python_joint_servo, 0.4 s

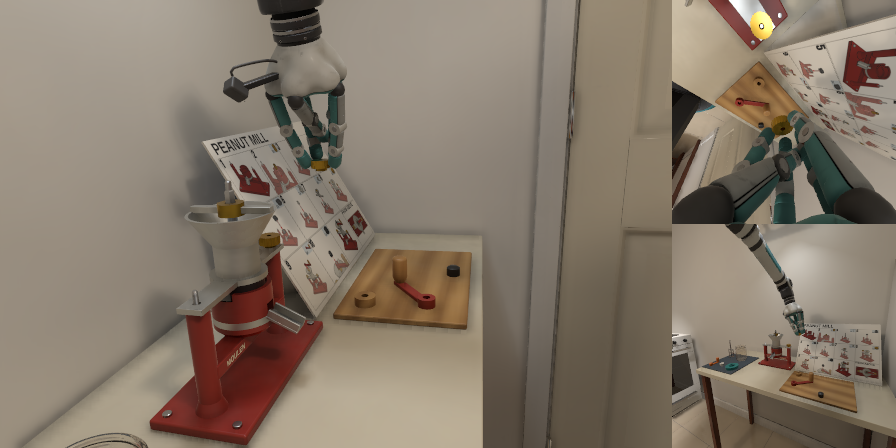R joints 29 47 77 -22 57 96, 590 -388 243, -13 -29 -95, -38 -87 31, 33, tips 0 26 130, 20 -6 154, 13 19 155, -12 20 156, -20 -6 155. Torso joints 791. Base. Camera 624 274 320, -7 -96 -27, -99 9 -6
arm.servo_j([0.514, 0.812, 1.341, -0.380, 0.989, 1.676])
arm.gripper.move(0.033)
arm.move_thumb(0.000, 0.026, 0.130)
arm.move_index(0.020, -0.006, 0.154)
arm.move_middle(0.013, 0.019, 0.155)
arm.move_ring(-0.012, 0.020, 0.156)
arm.move_little(-0.020, -0.006, 0.155)
torso.move(0.791)
base.move(0.000, 0.000, 0.000)

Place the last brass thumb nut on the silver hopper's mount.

arm.servo_j([0.371, 0.786, 1.294, -0.356, 1.081, 1.732])
arm.gripper.move(0.032)
arm.move_index(0.013, -0.005, 0.153)
arm.move_middle(0.016, 0.024, 0.156)
arm.move_ring(-0.012, 0.022, 0.155)
arm.move_little(-0.014, -0.005, 0.153)
